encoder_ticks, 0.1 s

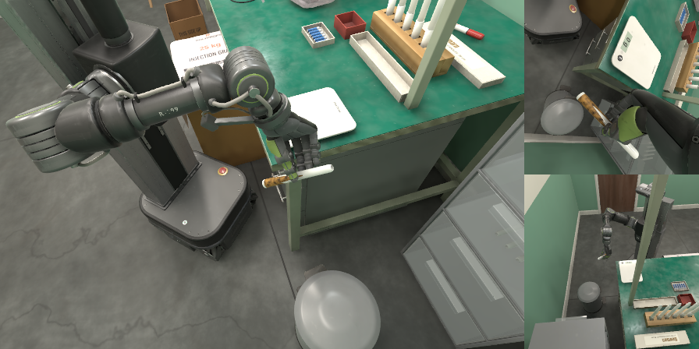R joints 127 38 68 86 -69 -74 -69, 549 -93 856, 51 -42 -75, -11 83 -54, 11, tips 16 35 114, 25 63 113, 6 61 114, -11 57 112, -28 59 99. Torso joints 529. Camera 688 -378 1315, -35 45 -82, 87 49 -10
3496,2482,2827,3028,1262,1211,1268,11,16,35,114,25,63,113,6,61,114,-11,57,112,-28,59,99,529

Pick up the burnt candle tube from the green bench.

3484,2537,2804,3034,1229,1198,1119,0,18,54,107,24,55,111,6,56,112,-11,55,111,-28,59,99,529
